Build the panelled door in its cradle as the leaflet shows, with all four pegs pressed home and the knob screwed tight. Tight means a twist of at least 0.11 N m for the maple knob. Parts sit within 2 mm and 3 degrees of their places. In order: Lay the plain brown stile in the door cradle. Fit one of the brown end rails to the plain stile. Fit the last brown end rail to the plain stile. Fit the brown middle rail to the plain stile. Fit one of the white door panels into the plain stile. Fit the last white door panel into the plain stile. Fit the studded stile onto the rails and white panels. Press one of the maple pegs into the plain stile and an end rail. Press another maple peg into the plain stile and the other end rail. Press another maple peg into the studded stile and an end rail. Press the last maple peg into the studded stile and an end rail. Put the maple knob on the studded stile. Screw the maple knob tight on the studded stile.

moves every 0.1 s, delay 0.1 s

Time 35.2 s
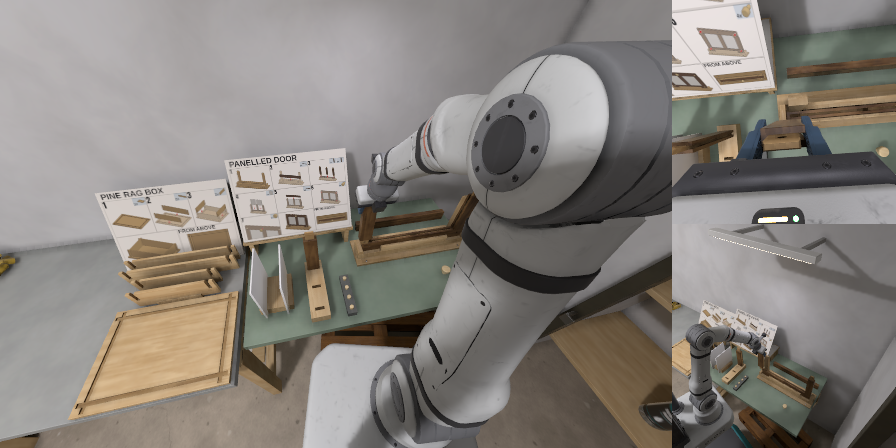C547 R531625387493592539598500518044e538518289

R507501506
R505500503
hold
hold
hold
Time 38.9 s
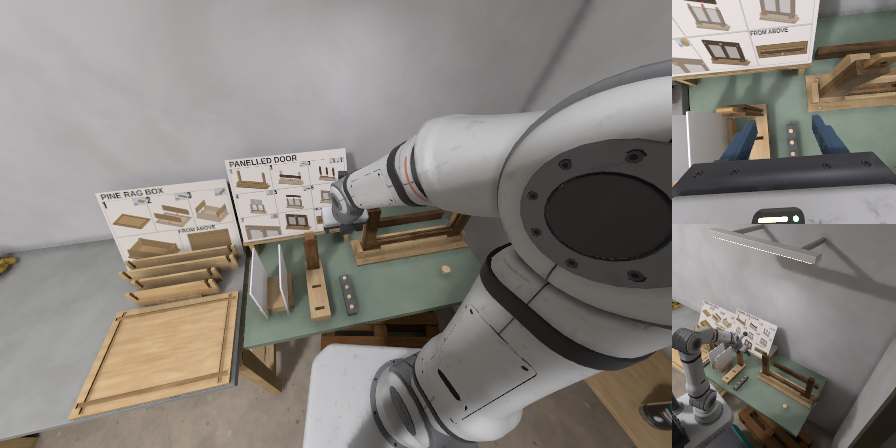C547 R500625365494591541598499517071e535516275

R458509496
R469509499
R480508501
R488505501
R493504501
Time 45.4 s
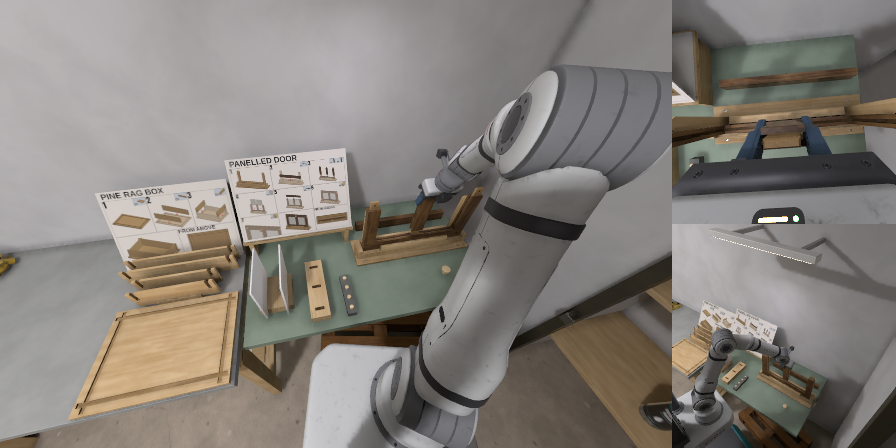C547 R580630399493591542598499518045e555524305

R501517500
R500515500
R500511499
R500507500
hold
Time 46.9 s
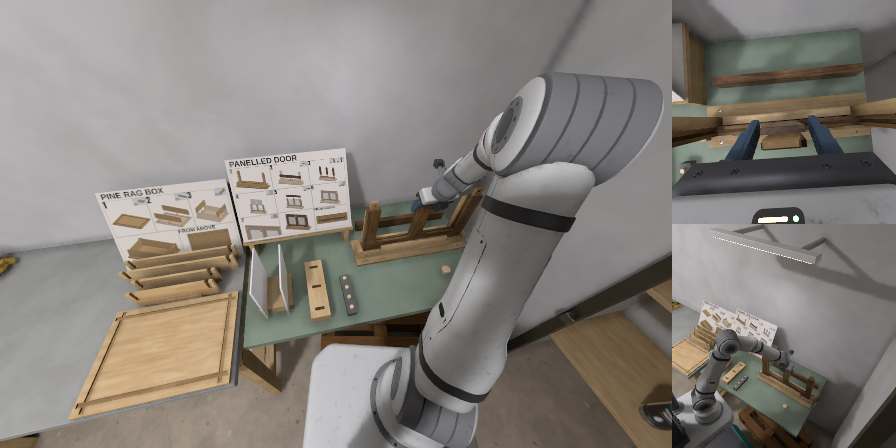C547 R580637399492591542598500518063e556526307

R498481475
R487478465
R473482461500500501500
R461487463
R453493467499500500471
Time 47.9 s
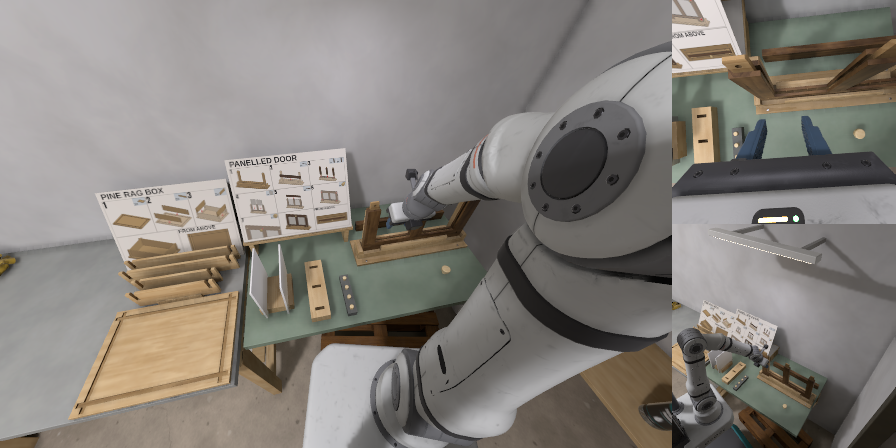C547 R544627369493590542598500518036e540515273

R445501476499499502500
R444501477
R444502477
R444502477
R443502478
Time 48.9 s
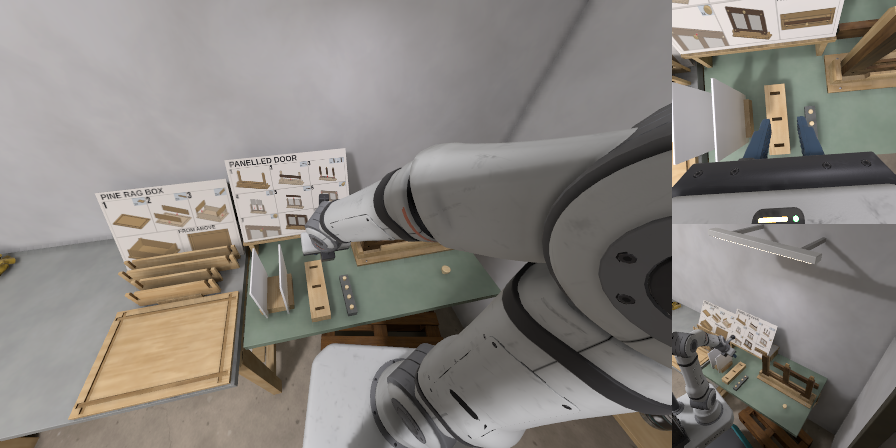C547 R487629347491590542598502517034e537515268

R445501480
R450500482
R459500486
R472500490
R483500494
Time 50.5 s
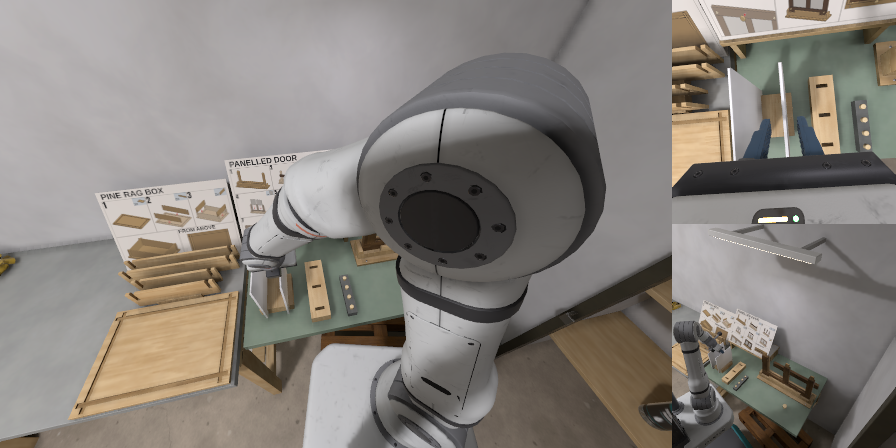C547 R460641345491590542598502517034e514520284

R498519508
R499510504500500500466
R500504502
hold
hold
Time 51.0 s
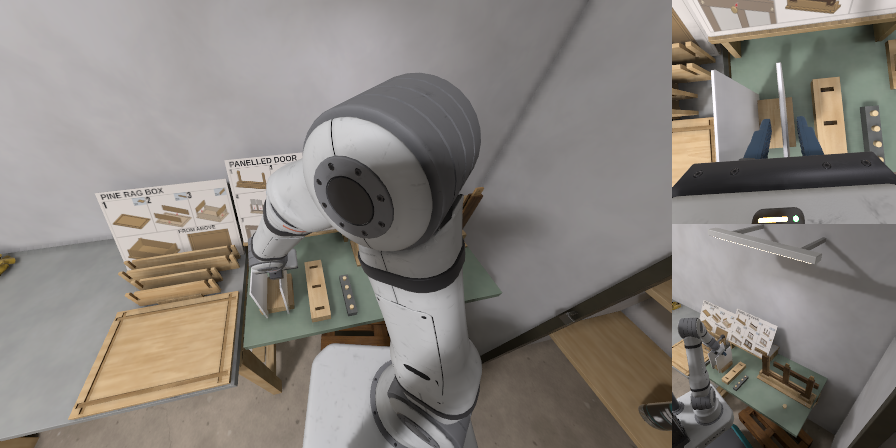C547 R459648349491590542598502517024e510522288

R500500500
hold
hold
hold
hold
R500489500
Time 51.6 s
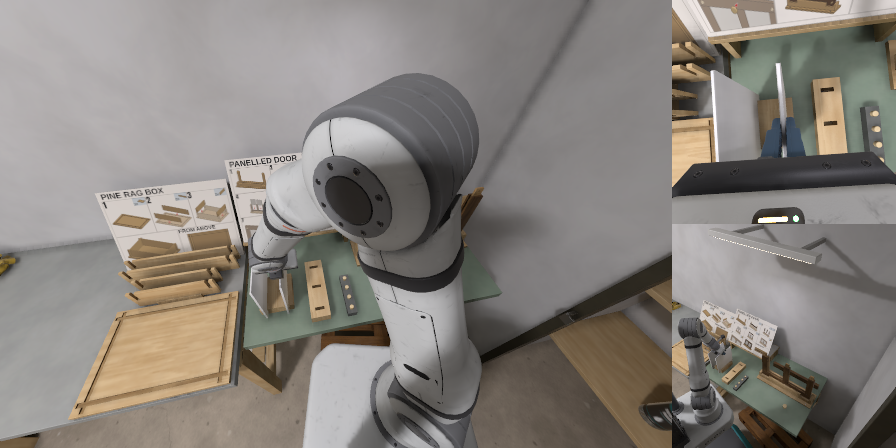C547 R459648349491590542598502517005e510522288

R501477500
R506467501500503500500
R513465503500507500500
R527465506500512500500
R540467509500514500500
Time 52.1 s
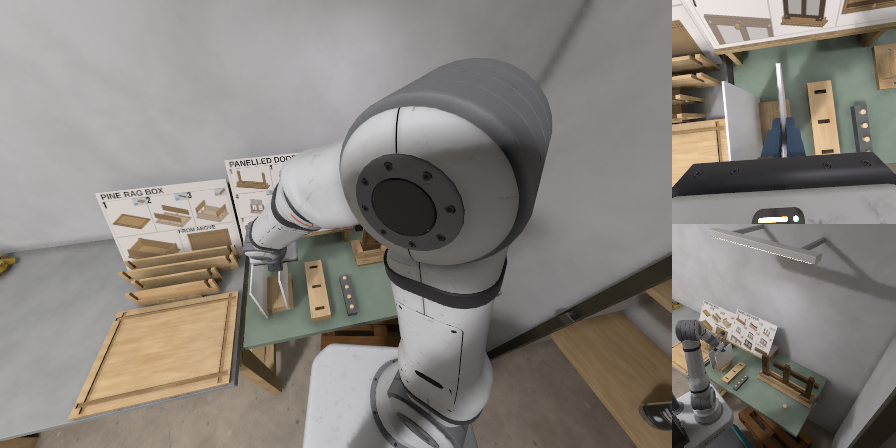C547 R463636349493591542599502511005e521518281

R549469511501516499500
R551472512501516499500
R550473512500515499500
R551474512500515500500
R552474512500515499500
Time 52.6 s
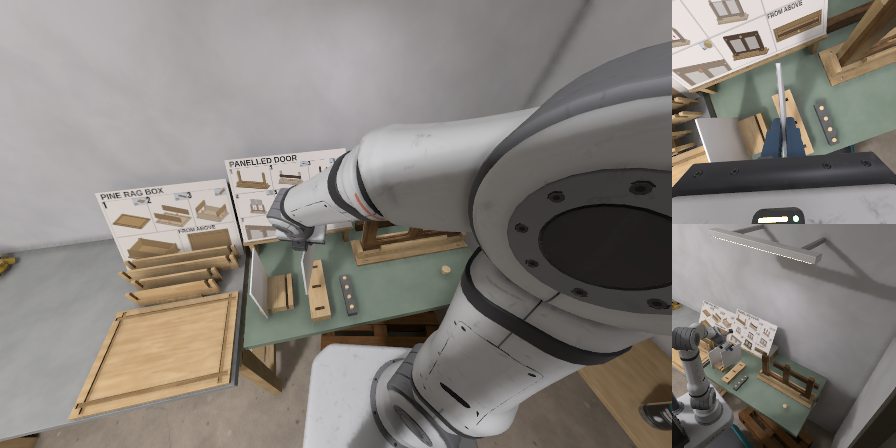C547 R488621354505591542599502485005e536515270

R552475513500515499500
R552475513500515499500
R552475514501515499500
R552475514501515499500
R552475514500514499500
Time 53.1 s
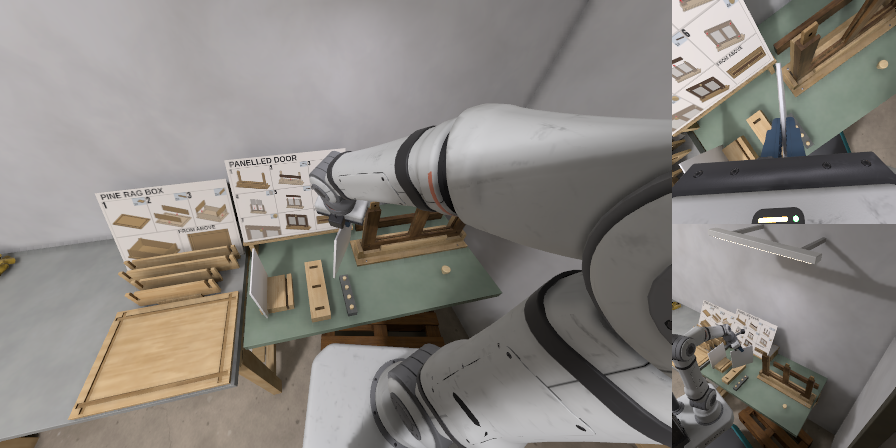C547 R514608360516591539592502460005e542515261

R552475515500515499500
R552476516500515499500
R552476517501515499500
R552476517501515499500
R552476518500515499500
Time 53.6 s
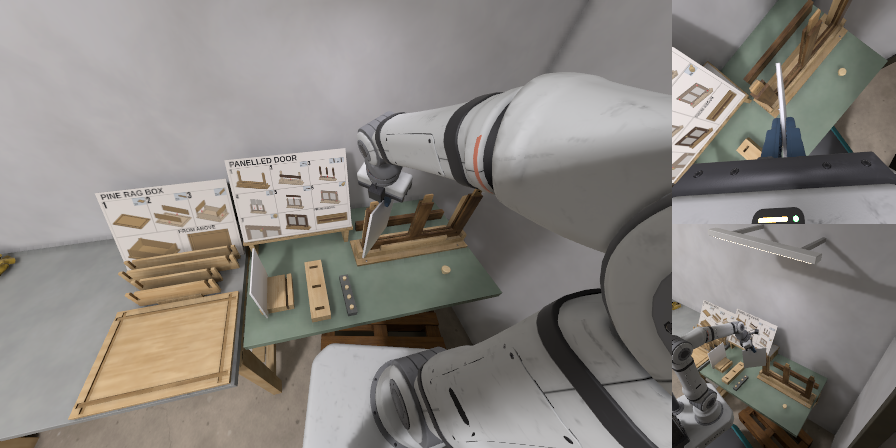C547 R540596366525591533578501438005e541515260

R551477519500515499500
R551478520500516499500
R551478521500516498500
R551479522500516499500
R551481525500516499500
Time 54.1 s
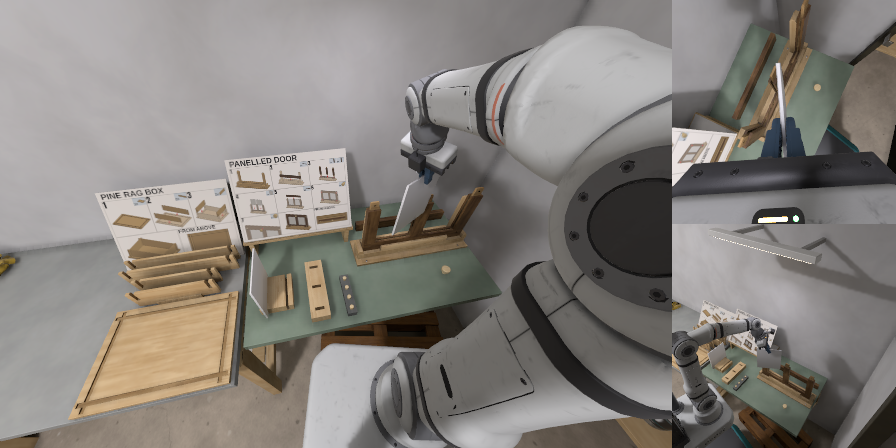C547 R566585375533591525559500419005e540515271

R551483527500516499500
R550484528500516498500
R548487531500516499500
R545490533500515499500
R540495533500514499500
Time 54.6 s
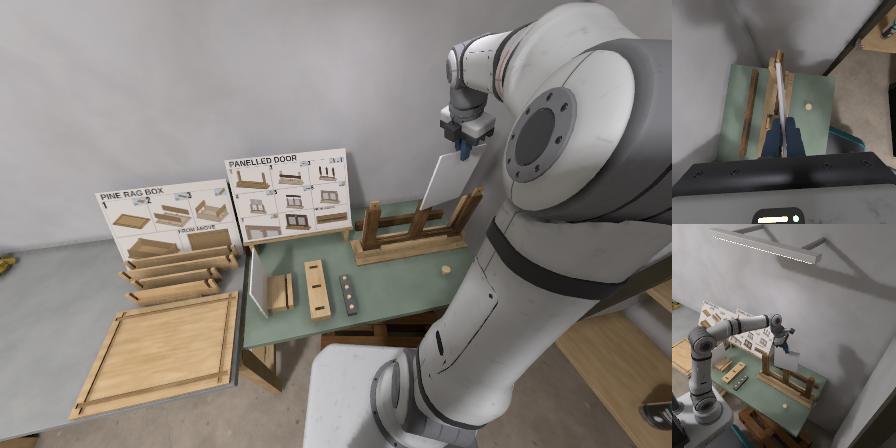C547 R591576388539591514534500406005e547519293

R533498529500512499500
R523500522501508499500
R514500514501505499500
R507500507
R504500504500502500500
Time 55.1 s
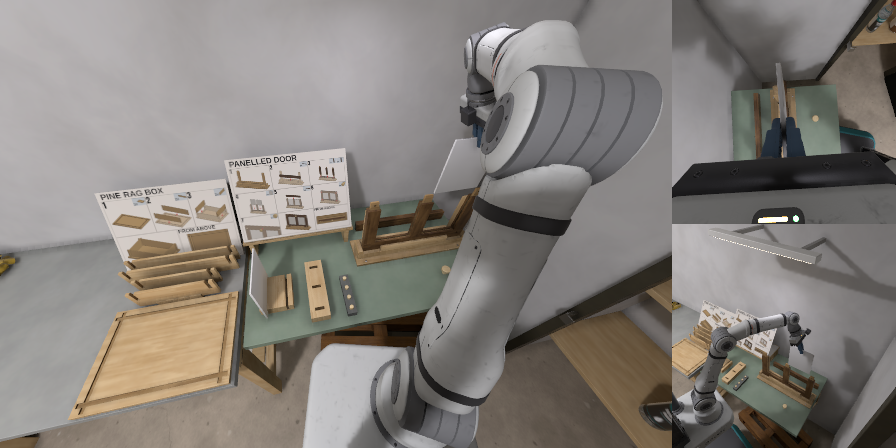C547 R604576400542591508519500402005e552525307

hold
hold
R499499500
hold
R500500500
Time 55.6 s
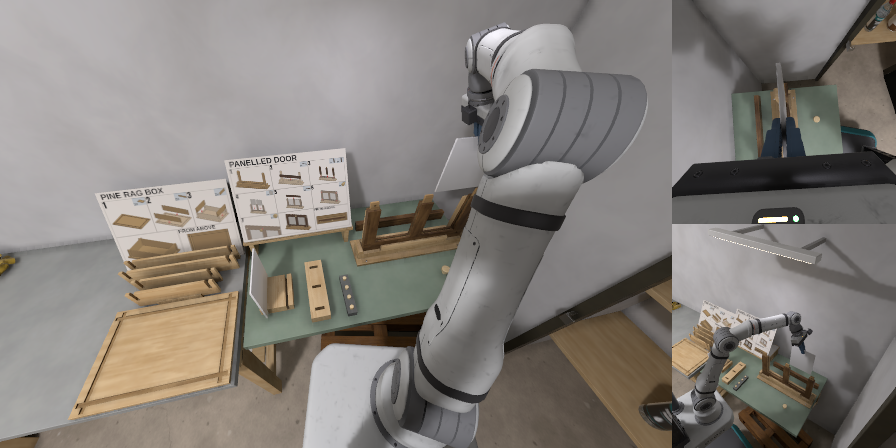C547 R605576401542591507517500402005e552525308

R500505499
R500511499
R500514499
R500515500
R500515500
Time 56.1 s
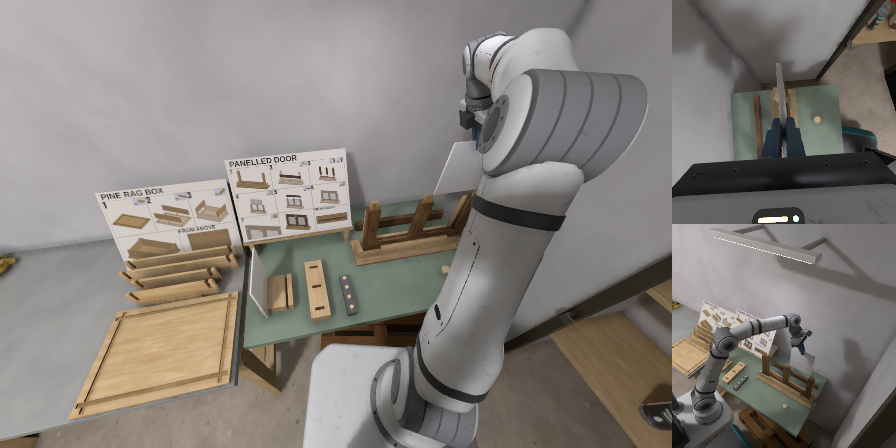C547 R605581400542591507518500402005e552525308

R500513499
R500511499
R499509499
R499507500
R500504500
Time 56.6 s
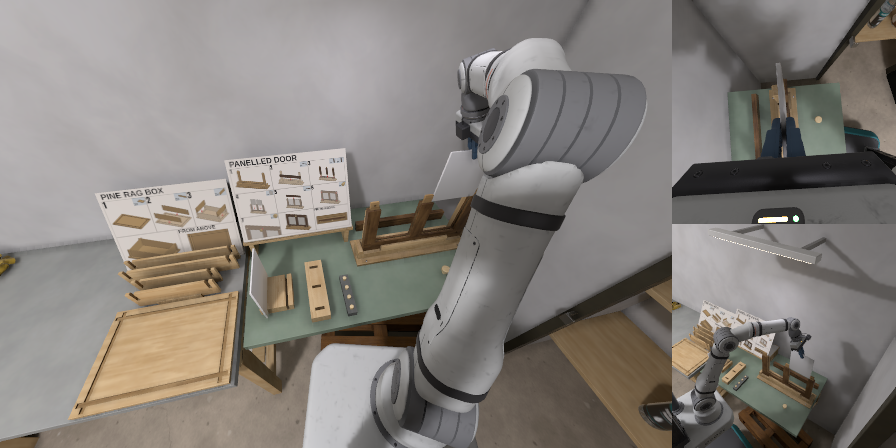C547 R605587400542591507518500402005e552526308

hold
R500500500
hold
hold
R500510499
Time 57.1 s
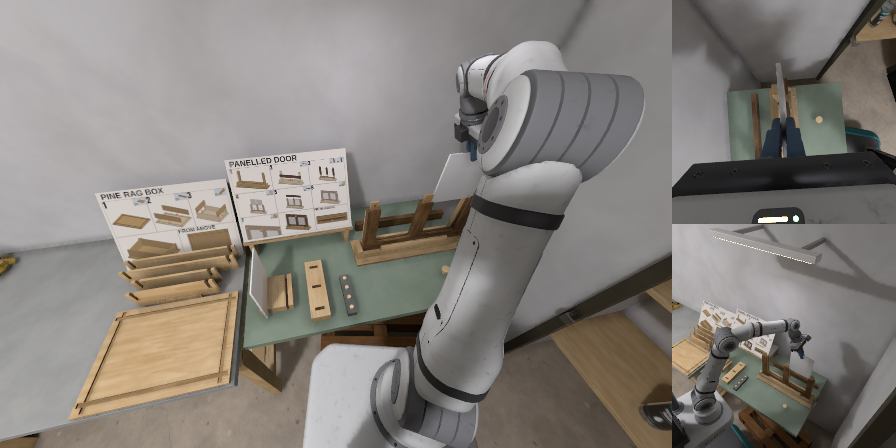C547 R605588400542591507517500402005e552526308

R500522499
R500535500
R500542500
R499546500
R499546500
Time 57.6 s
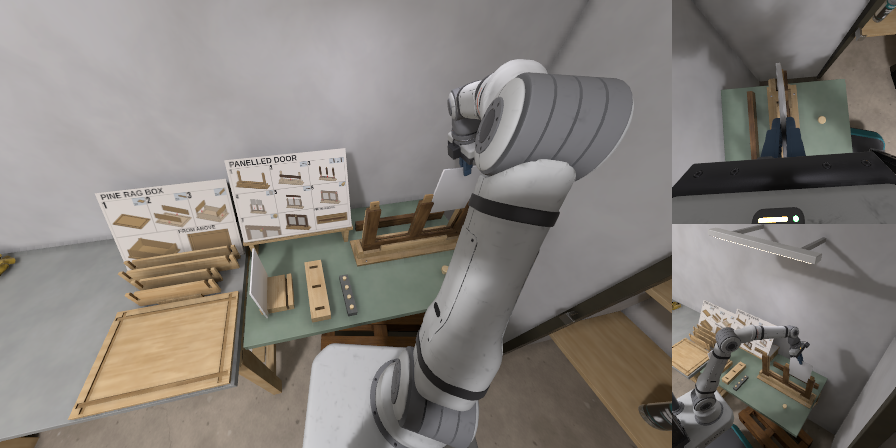C547 R605605401542591507517500402005e553527311

R499546500
R500545500
R499539500
R500531499
R499522499
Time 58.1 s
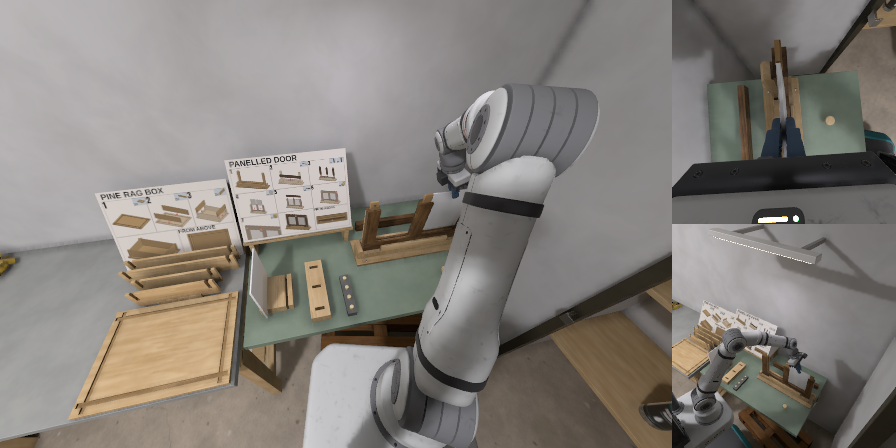C547 R605627401542591507518500402005e555531318

R500514499
R500508500
R500504500
hold
hold
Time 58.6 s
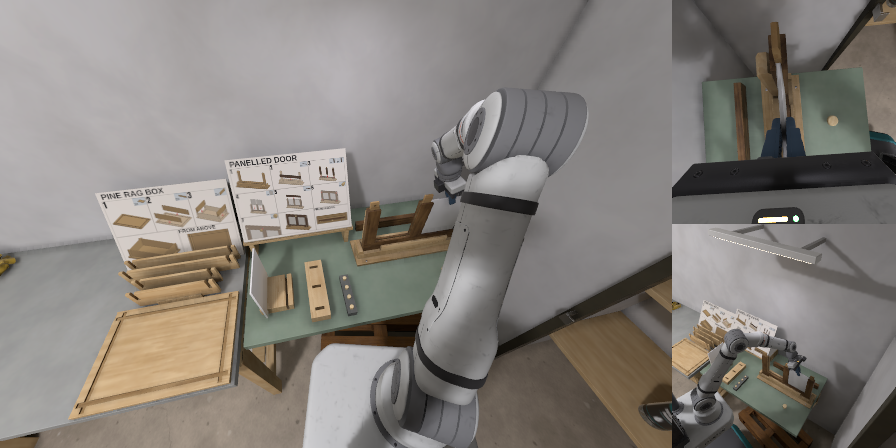C547 R605631401542591507518500402005e556532320

R500503500500500500516
hold
hold
hold
hold
hold
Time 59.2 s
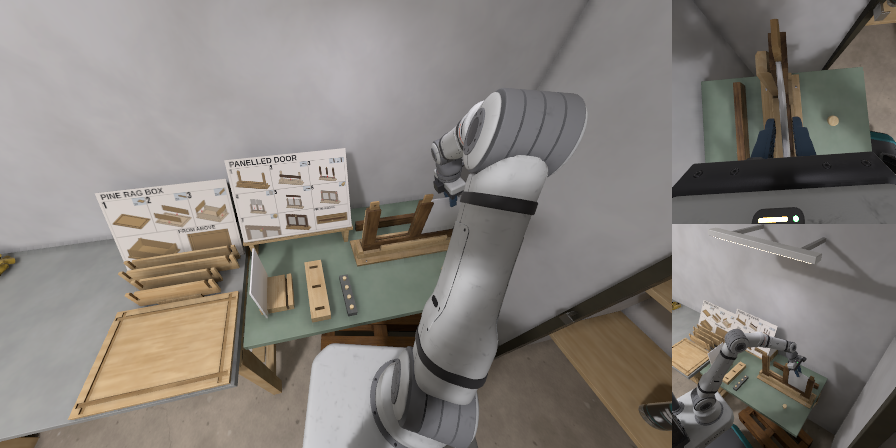C547 R605631401542591507518500402021e556533320

R499493500
R497481499
R490469497500498500500
R481461494500493500500
R470461489500489500500
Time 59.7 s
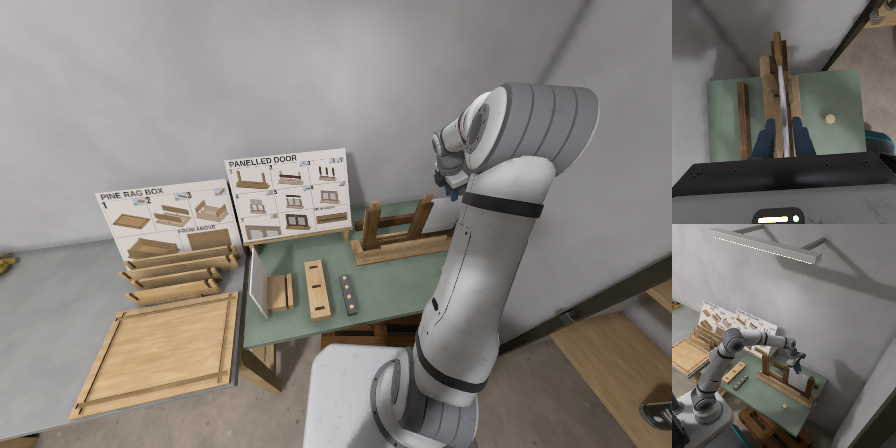C547 R601621400542591509522500402021e553528314

R460466483500486500500
R453475479499485500512
R449483478499485500500
R447489477499485500500
R446493476500485500500
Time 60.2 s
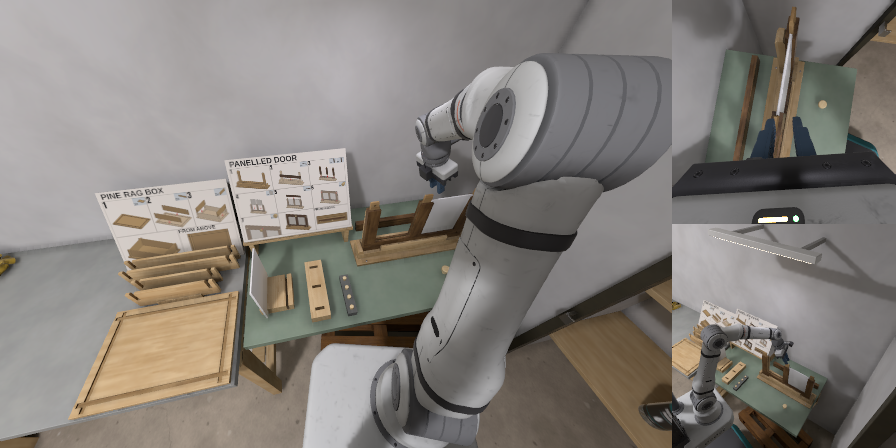C547 R577609390539590519546499411031e543519295

R446496476500485500500
R446499476499485500500
R445501476499485500500
R445503476499485500500
R445505476500485501500
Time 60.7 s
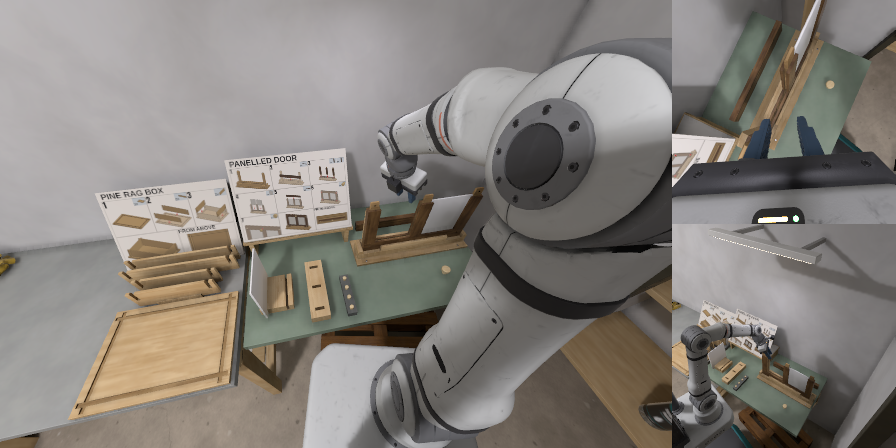C547 R549608379533590528568498426033e538516279

R445507477500485501500
R445508477499485501500
R445509477499485500500
R445510477499485500500
R445511476500485500500
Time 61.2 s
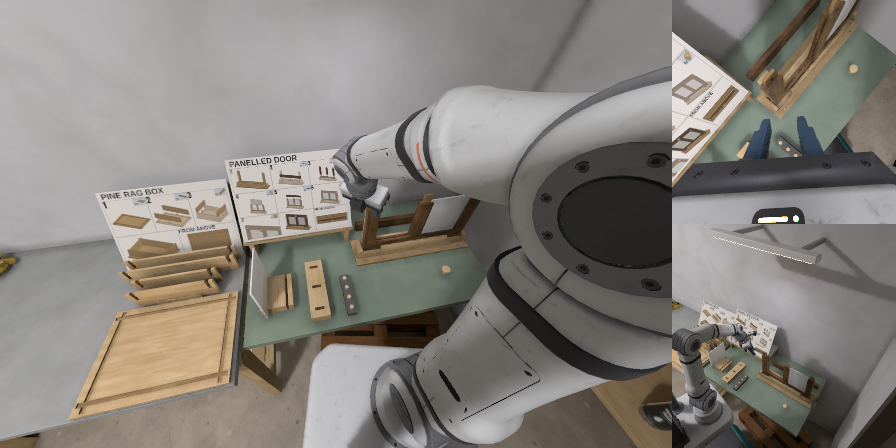C547 R521612367525590535584497447033e537515271

R445512476500485501500
R445512477500485501500
R446513477499485500500
R445514477499485500500
R445514477499485501500
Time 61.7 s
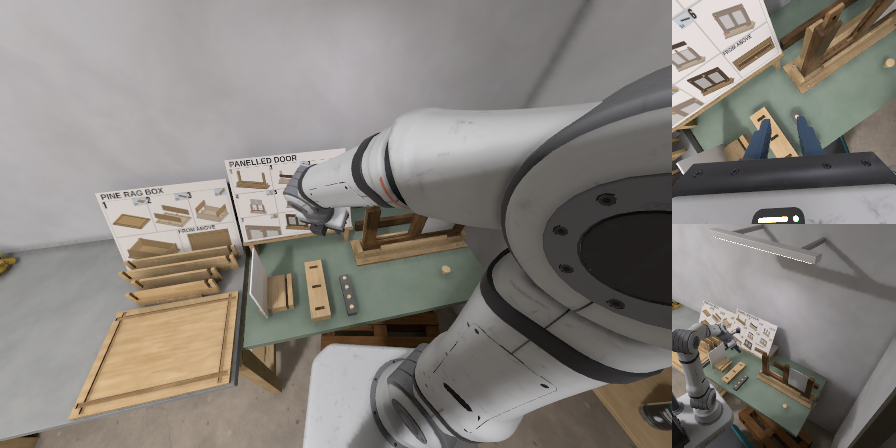C547 R494618356516590541595497470033e534515272

R445514477500485501500
R445514477500486500500
R444514477500485500500
R444513477499485500500
R445512477499485501500
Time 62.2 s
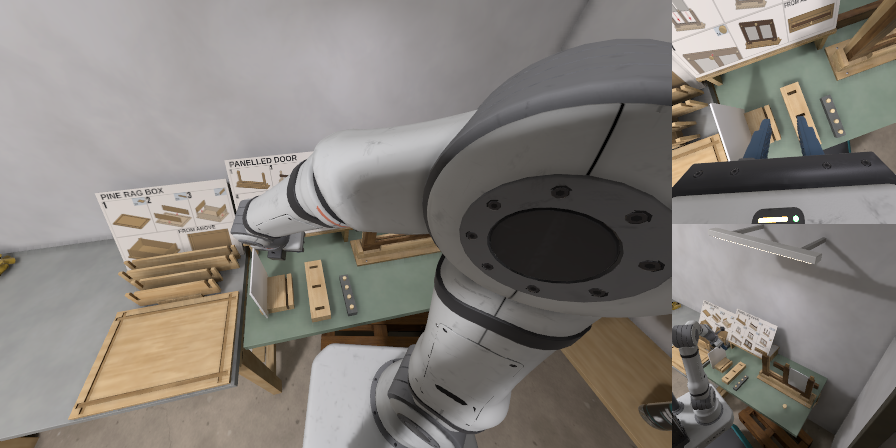C547 R466624345505590544600496496033e524517276

R447510477500486501500
R451509479500488501500
R460507483500490500500
R472504489499493500500
R484502493499496500500
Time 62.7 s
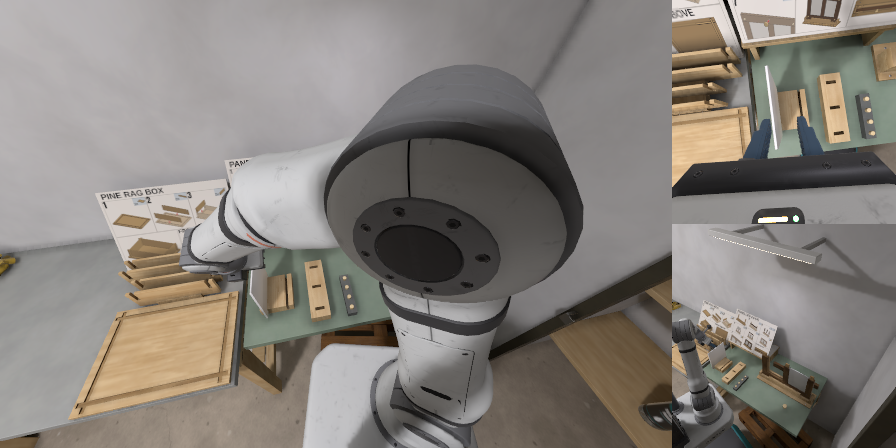C547 R444628336497590544599496515033e513520278

R491501496500498501500
R495501498
R498501499500499500500
hold
hold
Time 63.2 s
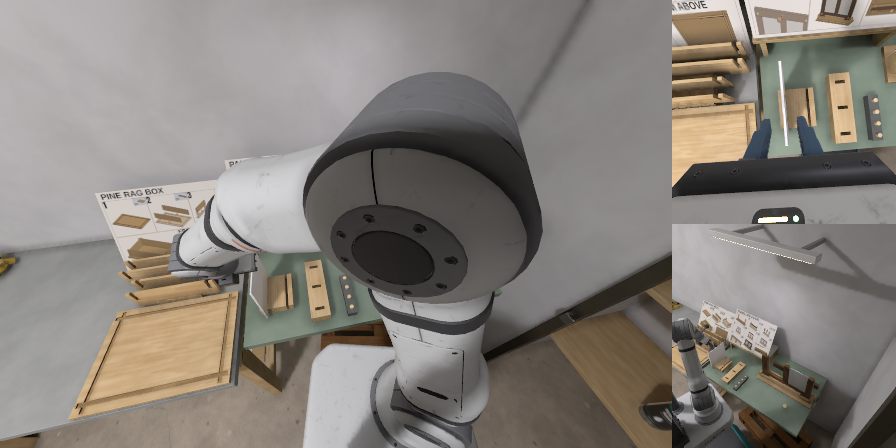C547 R441629335496590544598496518033e511520278

hold
R499509506
R498520513
R497531518
R497534519
R498533516
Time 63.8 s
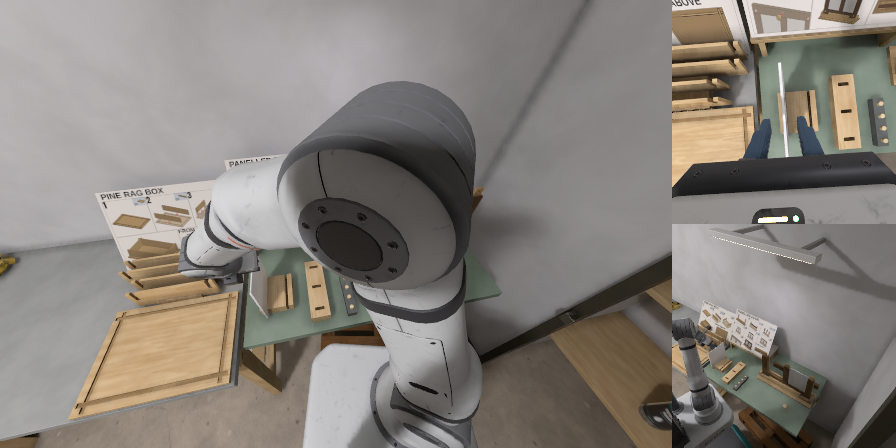C547 R440637340496590544598496517033e503524283

R499528513
R499518508
R500509505500500500466
R500504502
R500502501
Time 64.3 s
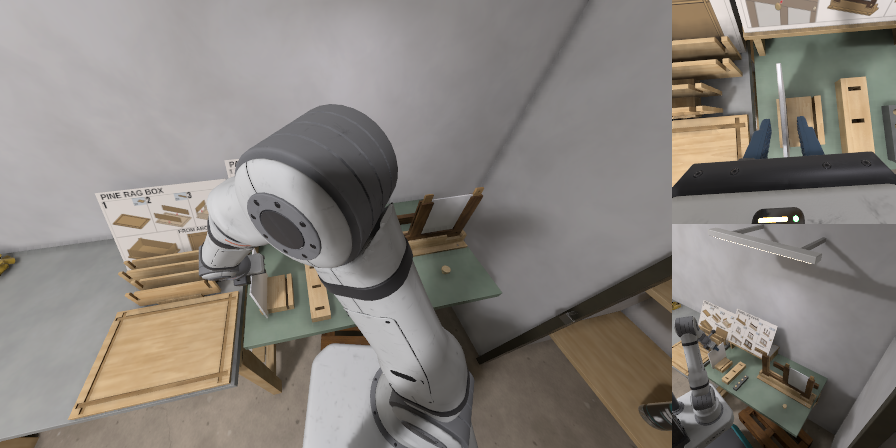C547 R440648345496590543598496517027e497527288

hold
hold
hold
hold
hold
R500489500
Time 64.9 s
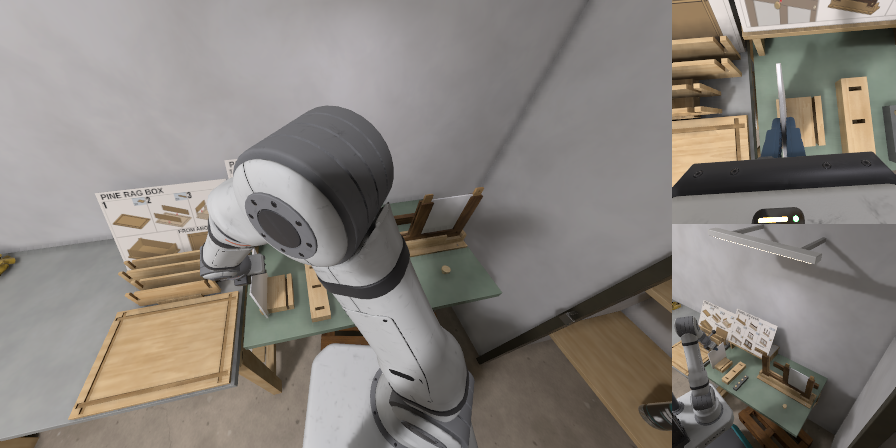C547 R440648345496590543598496517005e497528288

R501477500
R505466500500503501500
R511462501500507501500
R523461505500513500500
R535461508500516500500
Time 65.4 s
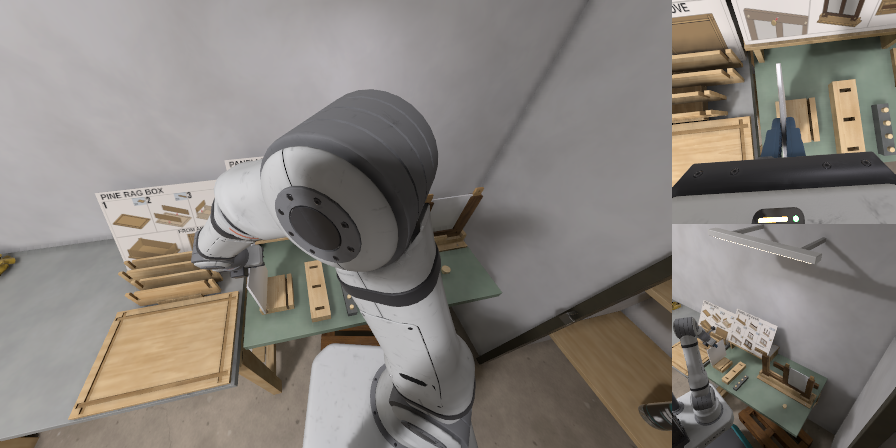C547 R443635345498590544599497511005e508522283

R543462509500517500500
R547464510500518500500
R548466511500518500500
R548468512501517500500
R549469512501517499500
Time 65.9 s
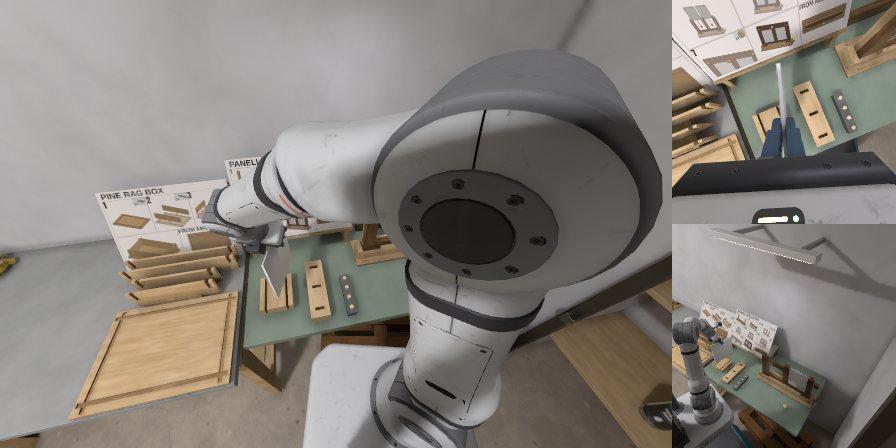C547 R465616350510590542598498481005e525517276

R549469513500517499500
R548469514500517500500
R549470515500517500500
R549471515501517500500
R549472517501518500500
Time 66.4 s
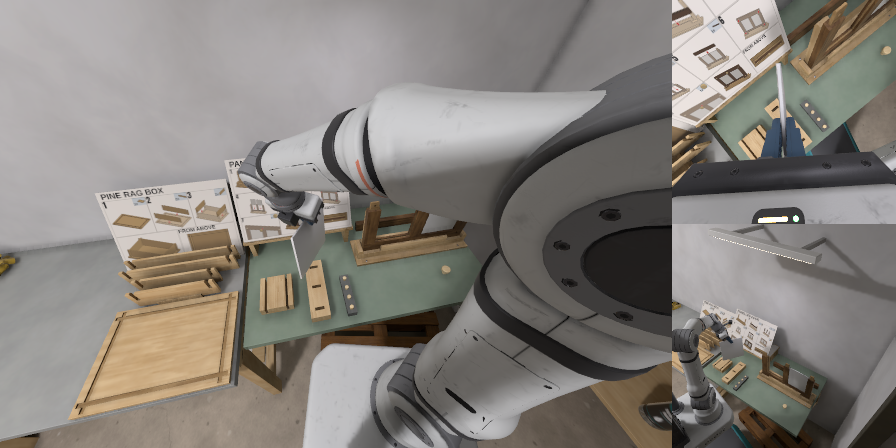C547 R490601356522590537588498453005e536515269

R549472518501518499500
R549473519500518499500
R549474520500518500500
R549475522501518500500
R549476524501518499500
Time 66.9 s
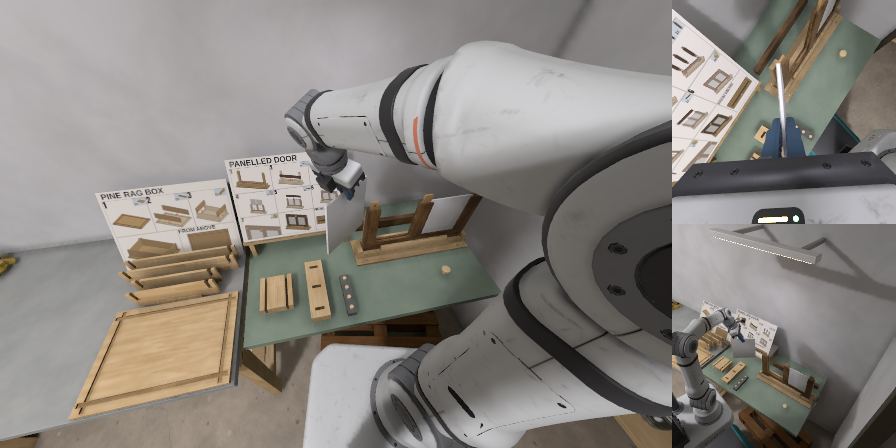C547 R515587364531591529569499428005e539515267

R549478526501518499500
R548480528501519499500
R548483530501519499500
R547486532500519499500
R545491534500518500500
